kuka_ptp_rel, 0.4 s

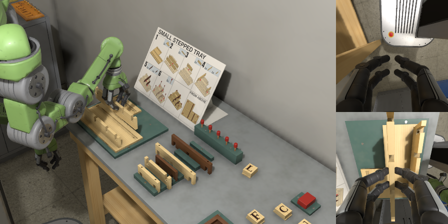R joints -41 -1 69 39 128 137 -26, 431 111 920, 0 -1 -100, -97 -26 0, 6, tips 18 -11 146, 18 11 146, -18 11 146, -18 -11 146. L joints -4 -45 2 107 159 76 162, 134 195 630, 0 0 -100, -100 0 0, 9, tips 18 13 147, 18 -12 146, -18 -12 147, -18 13 146. Torso joints 727. Base. Camera 27 -1282 1980, 33 72 -61, 91 -41 0

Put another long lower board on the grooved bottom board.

R: PTP_REL {A1 -0.68, A2 1.01, A3 -6.82, A4 2.19, A5 4.29, A6 -6.39, A7 4.98}
R: GRIP(0.0)
L: PTP_REL {A1 0.34, A2 -0.01, A3 -0.01, A4 -0.03, A5 0.05, A6 -0.08, A7 -0.33}
L: GRIP(9.6)
